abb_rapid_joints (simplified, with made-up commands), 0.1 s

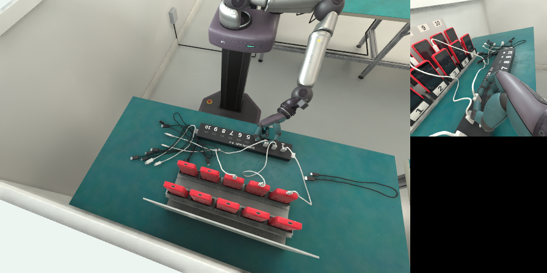R joints -100 98 -62 98 23 28 161, 506 240 50, 80 12 -59, 15 -99 1, 5, tips 18 32 107, 18 59 109, 7 45 62, -10 43 55, -22 42 51. Torso joints 747. Base. Camera 865 135 754, -42 -18 -89, -29 96 -6
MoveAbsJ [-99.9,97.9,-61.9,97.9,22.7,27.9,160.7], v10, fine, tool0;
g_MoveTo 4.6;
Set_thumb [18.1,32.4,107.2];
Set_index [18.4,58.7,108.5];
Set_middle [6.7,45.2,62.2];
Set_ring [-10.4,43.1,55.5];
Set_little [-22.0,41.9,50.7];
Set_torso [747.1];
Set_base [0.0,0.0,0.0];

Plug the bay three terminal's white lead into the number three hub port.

MoveAbsJ [-100.1,97.9,-61.4,99.4,22.7,24.8,159.8], v60, fine, tool0;
g_MoveTo 0.0;
Set_thumb [19.1,45.4,100.2];
Set_index [20.4,45.7,101.5];
Set_middle [6.7,45.2,62.1];
Set_ring [-10.5,43.3,55.2];
Set_little [-22.1,41.8,51.3];
Set_base [0.1,0.2,0.0];
